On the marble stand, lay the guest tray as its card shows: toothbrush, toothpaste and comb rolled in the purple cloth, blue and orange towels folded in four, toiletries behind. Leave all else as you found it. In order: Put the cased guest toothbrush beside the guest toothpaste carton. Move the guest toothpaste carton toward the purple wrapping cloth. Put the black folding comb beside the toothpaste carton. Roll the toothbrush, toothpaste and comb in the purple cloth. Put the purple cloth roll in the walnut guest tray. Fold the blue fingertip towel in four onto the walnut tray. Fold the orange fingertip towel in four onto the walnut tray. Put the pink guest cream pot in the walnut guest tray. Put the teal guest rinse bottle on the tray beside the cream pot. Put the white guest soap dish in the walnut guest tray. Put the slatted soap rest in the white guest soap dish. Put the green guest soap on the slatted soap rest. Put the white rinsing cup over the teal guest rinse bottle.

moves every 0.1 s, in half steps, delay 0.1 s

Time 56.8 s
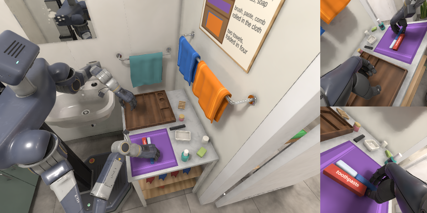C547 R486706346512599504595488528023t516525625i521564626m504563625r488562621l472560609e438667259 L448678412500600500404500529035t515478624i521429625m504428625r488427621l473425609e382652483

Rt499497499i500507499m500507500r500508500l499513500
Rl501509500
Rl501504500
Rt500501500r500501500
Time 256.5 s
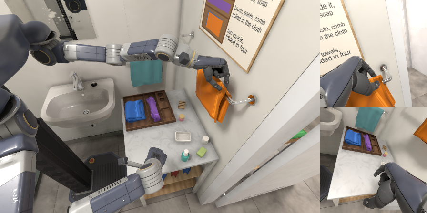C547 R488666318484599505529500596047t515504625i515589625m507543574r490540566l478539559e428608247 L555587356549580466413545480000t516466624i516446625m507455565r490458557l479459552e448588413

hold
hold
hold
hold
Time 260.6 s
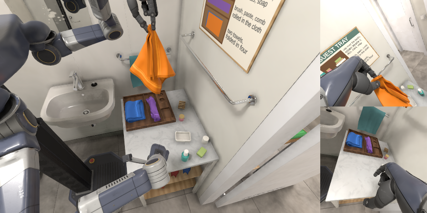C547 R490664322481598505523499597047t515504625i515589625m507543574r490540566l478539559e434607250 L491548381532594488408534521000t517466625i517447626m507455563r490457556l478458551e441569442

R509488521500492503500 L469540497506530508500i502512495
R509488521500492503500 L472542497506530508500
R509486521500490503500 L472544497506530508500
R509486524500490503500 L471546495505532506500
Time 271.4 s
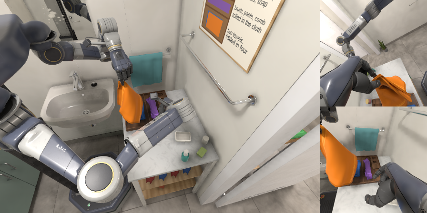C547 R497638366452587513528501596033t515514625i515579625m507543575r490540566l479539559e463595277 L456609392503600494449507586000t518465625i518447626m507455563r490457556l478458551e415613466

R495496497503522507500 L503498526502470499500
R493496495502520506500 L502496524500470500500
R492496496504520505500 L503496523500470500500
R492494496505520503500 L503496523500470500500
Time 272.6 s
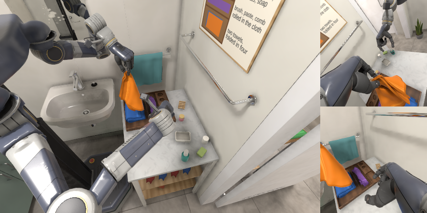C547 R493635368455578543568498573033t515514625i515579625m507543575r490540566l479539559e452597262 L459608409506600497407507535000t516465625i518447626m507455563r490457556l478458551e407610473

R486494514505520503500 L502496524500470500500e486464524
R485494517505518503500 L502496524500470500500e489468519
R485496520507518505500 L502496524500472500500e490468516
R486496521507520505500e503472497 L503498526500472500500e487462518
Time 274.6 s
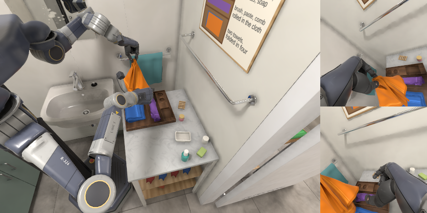C547 R478630400491559580599500512033t515514625i515579625m507543575r490540566l479539559e454619279 L465606436505600504426506433000t513465625i518447626m507455563r490457556l478458551e401570481

R492498509 L498496504
L498498501500498500500
hold
hold
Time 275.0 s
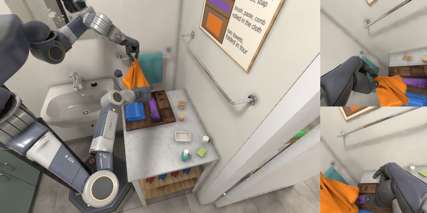C547 R477630402493557582600500509033t515514625i515579625m507543575r490540566l479539559e454621281 L465606437505600505430507429000t513465625i518447626m507455563r490457556l478458551e402570481

L497498497
hold
hold
hold
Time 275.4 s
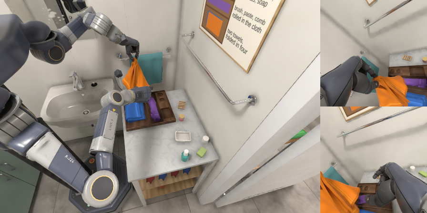C547 R477630402493557582600500509033t515514625i515579625m507543575r490540566l479539559e454621281 L465606437505600505429507429000t513465625i518447626m507455563r490457556l478458551e402570481

hold
hold
hold
hold
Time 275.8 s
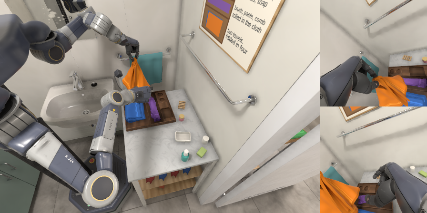C547 R477630402493557582600499509033t515514625i515579625m507543575r490540566l479539559e454621281 L465606437505600505429507430000t513465625i518447626m507455563r490457556l478458551e402570481

hold
hold
hold
hold
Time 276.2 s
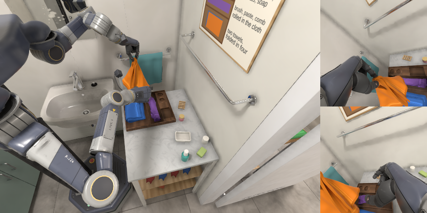C547 R477630402493557582600499509033t515514625i515579625m507543575r490540566l479539559e454621281 L465606437505600505429507430000t513465625i518447626m507455563r490457556l478458551e402570481

hold
hold
hold
hold
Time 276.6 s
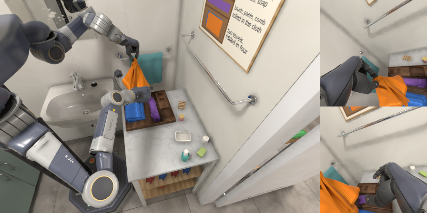C547 R477630402493557582600499509033t515514625i515579625m507543575r490540566l479539559e454621281 L465606437505600505429507430000t513465625i518447626m507455563r490457556l478458551e402570481

hold
hold
hold
hold
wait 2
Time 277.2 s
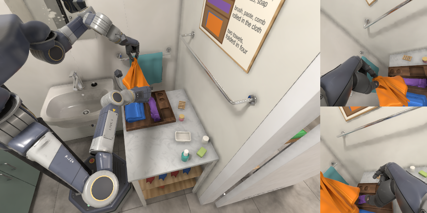C547 R477630402493557582600499509033t515514625i515579625m507543575r490540566l479539559e454621281 L465606437505600505429507430000t513465625i518447626m507455563r490457556l478458551e402570481

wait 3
R486500501500506500500t500503500i500497500
R471500505500514500500t500505500i500496500m500500499
R458500511500520500500t500503500i500498500
R452502513500526500500t500504500i500497500e497536564
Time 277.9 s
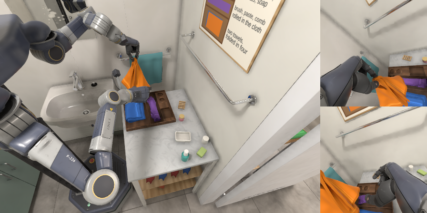C547 R474630402499558582600500502028t515517625i515577625m507543574r490540566l479539559e453626287 L465606437505600505429507430000t513465625i518447626m507455563r490457556l478458551e402570481

R448504519500530500500t500499500i500501500e499532578
R449506520500530500500e496528588
R455508521500528500500i500501500m500500501
R461510521500526500500
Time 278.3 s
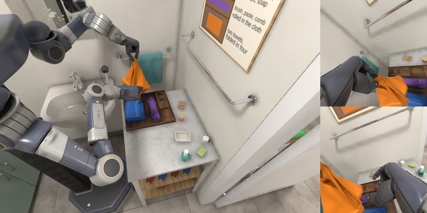C547 R464631406516558580598500481028t515517625i515577625m507543574r490540566l479539559e452632305 L465606437505600505429507429000t513465625i518447626m507455563r490457556l478458551e402570481

R468510524500522500500
R473512524500518500500
R478514523500514500500
R483514524500510500500
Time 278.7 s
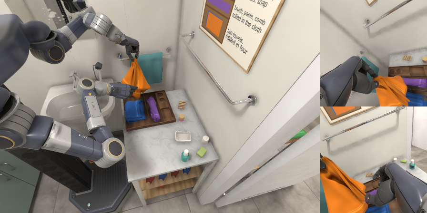C547 R458634412528558577594500466029t515516625i515577625m507543575r490540566l479539559e449635319 L465606437505600505429507429000t513465625i518447626m507455563r490457556l478458551e402570481

R489514524e498496530
R497516525e501494520
R509520527e500496513
R514522527e500498510
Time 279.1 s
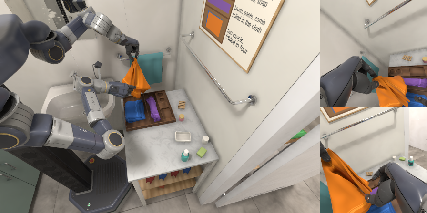C547 R457638418530558576593500463029t515516625i515577625m507543575r490540566l479539559e448634325 L465606437505600505429507429000t513465625i518447626m507455563r490457556l478458551e402570481

R514520524
R512518521
R510514515
R508508509
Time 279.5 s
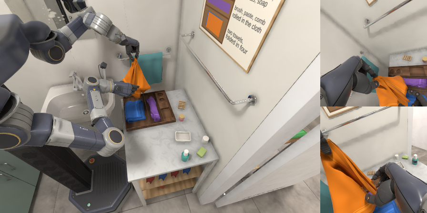C547 R460642424530558576593500463029t515516625i515577625m507543575r490540566l479539559e448634327 L465606437505600505429507429000t513465625i518447626m507455563r490457556l478458551e402570481

R503504503
hold
hold
hold
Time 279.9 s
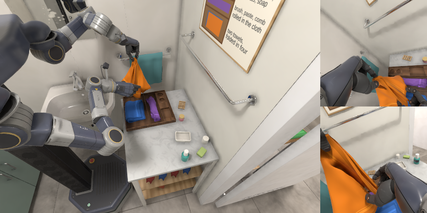C547 R461643425530558576593500463029t515516625i515577625m507543575r490540566l479539559e448634327 L465606437505600505429507430000t513465625i518447626m507455563r490457556l478458551e402570481

hold
hold
R499498496
hold
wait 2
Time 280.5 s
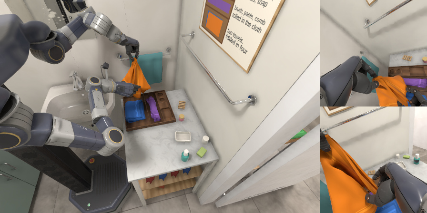C547 R461643424530558576593500463029t515516625i515577625m507543575r490540566l479539559e448634327 L465606437505600505429507430000t513465625i518447626m507455563r490457556l478458551e402570481

Rt500506500i500495500
hold
Rt500506500
Rt500505500i500495500
Rt500505500
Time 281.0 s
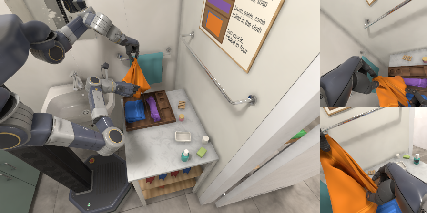C547 R461643425530558576593500463019t515523625i515571625m507543575r490540566l479539559e448634327 L465606437505600505429507430000t513465625i518447626m507455563r490457556l478458551e402570481

Rt500505500i500495500
Rt500505500i500495500
Rt500505500i500495500
Rt500505500i500495500
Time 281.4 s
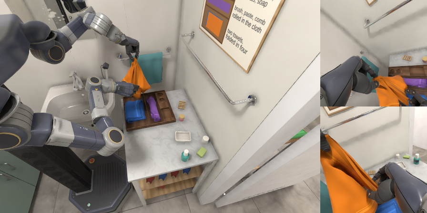C547 R461643425530558576593500463010t515529625i515565625m507543575r490540566l479539559e448634327 L465606437505600505429507430000t513465625i518447626m507455563r490457556l478458551e402570481

Rt500505500i500495500
Rt500505500i501495500
Rt500505500i501495500
Rt500506500i501495500
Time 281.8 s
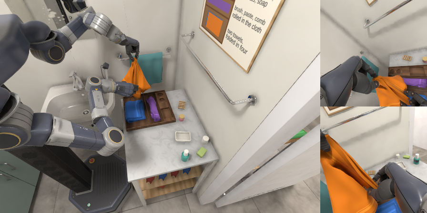C547 R461643425530558576593500463002t515535625i516559626m507543575r490540566l479539559e448634327 L465606437505600505429507430000t513465625i518447626m507455563r490457556l478458551e402570481

Rt500506500i500495500
Rt499506499i500495500
Rt499508499i500494499
Rt500509499i501492499
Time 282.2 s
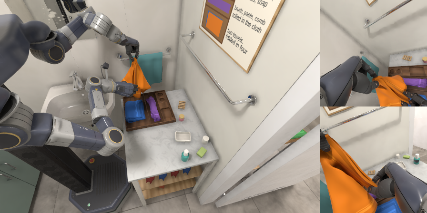C547 R461643425530558576593500463000t515537626i516557626m507543575r490540566l479539559e448634327 L465606437505600505429507430000t513465625i518447626m507455563r490457556l478458551e402570481

Rt500507499i501495499
Rt501510497i502490497m500500498r500500499l500500499
Rt501515495i502485495m500500497r500500497l501500497
Rm500500497
Rm500500497r500500497
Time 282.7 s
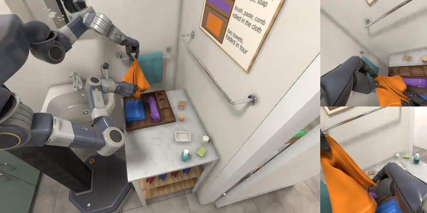C547 R461643425530558576593500463000t515539626i516556627m507543572r490540564l479539558e448634327 L465606437505600505429507430000t513465625i518447626m507455563r490457556l478458551e402570481

Rm500500497r500500497l501500497
Rm500500497
Rm500500497r500500497
R499498496t501516494i503484494m500500497r500500497l500500498 L499498498
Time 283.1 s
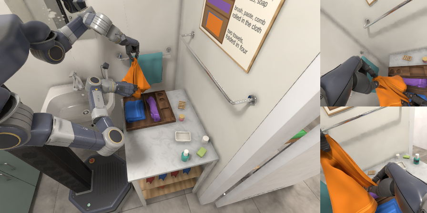C547 R461643425530558576593500463000t515538626i516556627m507543568r490540561l480539554e448634327 L465606437505600505429507430000t513465625i518447626m507455563r490457556l478458551e402570481

R501496494497496500500t501517494m500500497 L498498504497502500500
R503494495494492499500i503483494m500500497r500501497l500501498 L498500510494506499500e473504511
R505492493492490499500m500500497 L496500514493510498500e460502514
R504490492490488500500m500501498l500501499 L495502517493512498500e454512519
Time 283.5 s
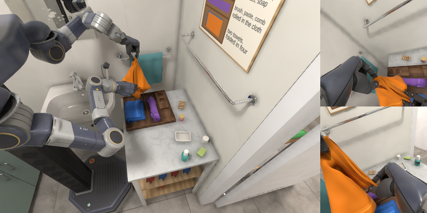C547 R462643424527561575595498467000t515538626i516556626m507543565r490540557l479540552e449633325 L465606439505600501427505432000t513465625i518447626m507455563r490457556l478458551e397570483

R505488491488486502500m500501498r499501499l500501499 L495504519492514496500e453528518
R508488491487486500500m500501499 L495506519492514496500e450532517
R508488491487484500500m500501499r500501499l500501499 L494506521490514498500
R508486491487484500500r500502499e520478484 L492508522490514498500
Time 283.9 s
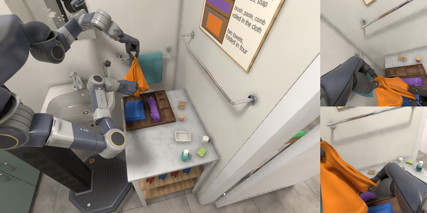C547 R463641422518568571598496478000t516538626i516555626m507545563r490541557l479541551e453630322 L464608444507600494420502440000t513465625i518447626m507455563r490457556l478458551e386577486

R507486489487484500500l500501500 L493512523491514495500
R507488489487484500500 L492518525492516496500
R507490489487486500500 L490522523492516496500
R508488491487486500500 L492524519492514496500
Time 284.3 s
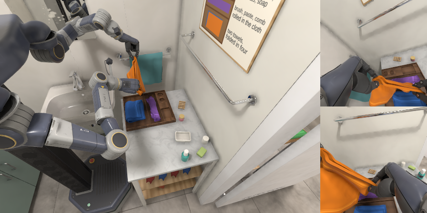C547 R465639420511575566599495490000t516538626i516555626m507545563r490543556l478542551e457626319 L463612449509599486413501450000t514465625i518447626m507455563r490457556l478458551e375586487

R508488491487484503500 L494524518490514498500
R507488489487484503500 L494524515490514498500
R507488489487484500500 L494528512492514496500
R507488489487486500500 L493530511492514496500
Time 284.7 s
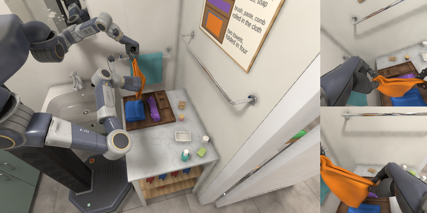C547 R467637419502581559600495503000t516538626i516555626m507545563r490543556l478542551e460622317 L462618453509597478409499460000t514465625i518447626m507455563r490457556l478458551e367596486

R507488492487486500500e517472492 L493530511492514496500e470536488
R507490492487484500500 L495530507492514496500e476532489
R508490491487484500500 L495528504490514498500
R508488488487486500500 L497528500490514498500
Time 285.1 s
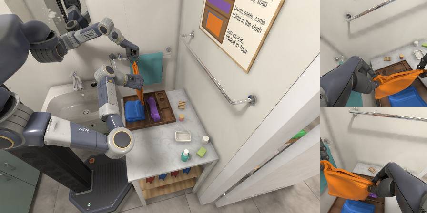C547 R468635417496587550599496515000t516538626i516555626m507545563r490543556l478542551e463617315 L461625454508595471405499470000t515465625i518447626m507455563r490457556l478458551e361604483

R507486489487486500500 L497526497492514496500
R505490491488486502500 L497524497492514496500
R505490491488486502500 L498520494493512498500
R507490492490488500500 L498516494494510499500
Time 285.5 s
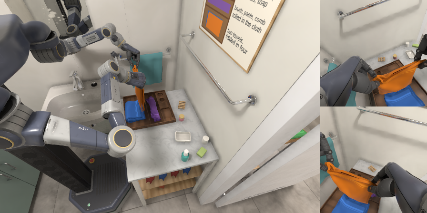C547 R469633416490591541597499525000t516538626i516555626m507545563r490543556l478542551e465612315 L461631454507593464402499480000t515465625i518447626m507455563r490457556l478458551e359611480

R505492493493492501500 L498512494496508498500
R502496493497496500500 L499506496497504500500
hold
R499498496
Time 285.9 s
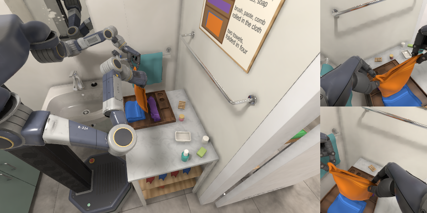C547 R470632415489592537596500529000t516538626i516555626m507545563r490543556l478542551e466611314 L461633453506592461401499484000t515465625i518447626m507455563r490457556l478458551e359613479

R497498497500500500500 L497498500502500499500
hold
L499498498
L499498498500500500500
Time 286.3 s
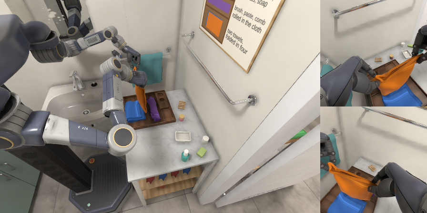C547 R470632415489592537596500529000t516538626i516555626m507545563r490543556l478542551e466611315 L461633453506592461401500484000t515465625i518447626m507455563r490457556l478458551e359613479

hold
hold
hold
hold
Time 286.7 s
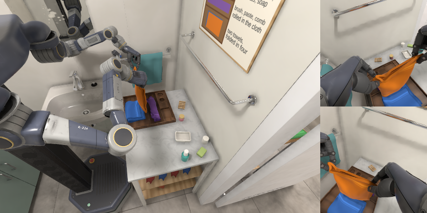C547 R470632415489592537596500529000t516538626i516555626m507545563r490543556l478542551e466611315 L461633453506592461401500484000t515465625i518447626m507455563r490457556l478458551e359613479

hold
hold
hold
hold
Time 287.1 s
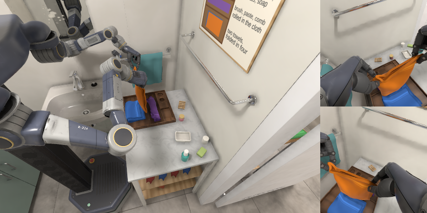C547 R470632415489592537596500529000t516538626i516555626m507545563r490543556l478542551e466611315 L461633453506592461401500484000t515465625i518447626m507455563r490457556l478458551e359613479

hold
hold
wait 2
R499504496 L502504499
R500512497 L507510499
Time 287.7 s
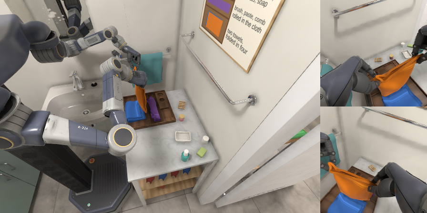C547 R470632415489592537596500529000t516538626i516555626m507545563r490543556l478542551e466611315 L461633453506592461401500484000t515465625i518447626m507455563r490457556l478458551e359613479

R499520498e498504494 L510518502e508500501
R499524498 L511524504
R496528498 L510528502
R496530498 L506530501
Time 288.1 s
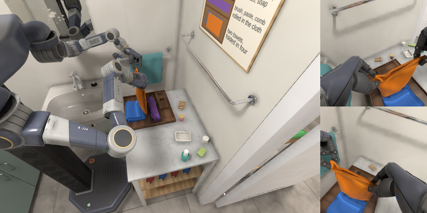C547 R470637415489592537596500529000t516538626i516555626m507545563r490543556l478542551e465613314 L464637454506592461401500484000t515465625i518447626m507455563r490457556l478458551e361615479

R497530497 L503530500
R497530497 L499528498
R492528496 L493528498501500502500
R488526494500500503500 L487526497500500503500
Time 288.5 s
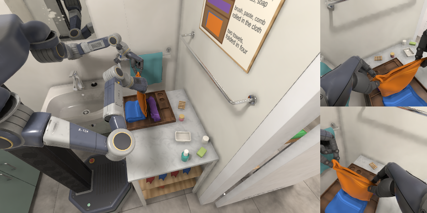C547 R470644415489592537596500529000t516538626i516555626m507545563r490543556l478542551e463617313 L465644454506592461401499484000t515465625i518447626m507455563r490457556l478458551e360618477

R481526492499500506500e493510495 L481526495500500503500
R475526492499500506500e495510494 L477524493499500506500
R474524490 L475522492
R475522492500500503500 L474522493501500504500
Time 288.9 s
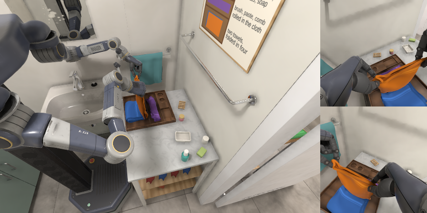C547 R466650415486592537596503529000t516538626i516555626m507545563r490543556l478542551e461620312 L461650453503592460401496484000t515465625i518447626m507455563r490457556l478458551e356621474

R475520492500500503500 L474520493e481502492
R475522492 L474522493500500503500
R478522492498500501500 L474522493
R478522492498500504500 L475522492500500503500
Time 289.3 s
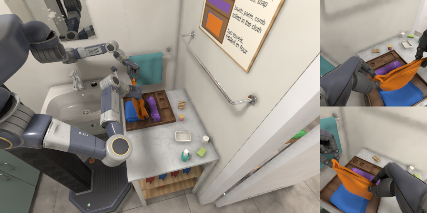C547 R461655413484592536596505529000t516538626i516555626m507545563r490543556l478542551e459623311 L455655452501592460401494484000t515465625i518447626m507455563r490457556l478458551e351623471

R478522492 L475522492
R479524494 L475522492
R479524494500500503500 L477522493500500503500
R481524492e493508495 L477524493
